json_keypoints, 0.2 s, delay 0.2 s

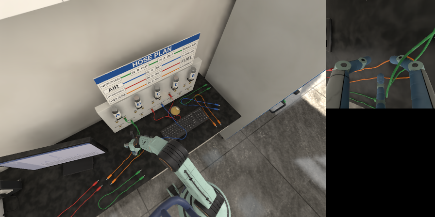R 509 223 74, 26 33 -91, -53 -73 -42, 50, tips 0 -33 146, 29 16 147, -28 17 147. Base. Camera 168 169 1216, 39 -26 -89, -54 -84 1
{"arm": {"points": [477.3, 182.4, 182.1, 527.4, 248.3, 88.4, 490.2, 197.0, 58.6], "thumb": [0.0, -33.3, 146.4], "index": [28.5, 16.2, 146.9], "middle": [-28.3, 16.7, 146.9]}, "base": [0.0, 0.0, 0.000]}

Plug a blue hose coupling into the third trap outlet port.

{"arm": {"points": [481.3, 199.1, 178.9, 521.7, 260.4, 77.6, 485.5, 204.6, 54.0], "thumb": [0.0, -33.4, 146.4], "index": [28.8, 16.2, 146.9], "middle": [-28.4, 16.8, 146.8]}, "base": [0.0, -0.1, -0.001]}
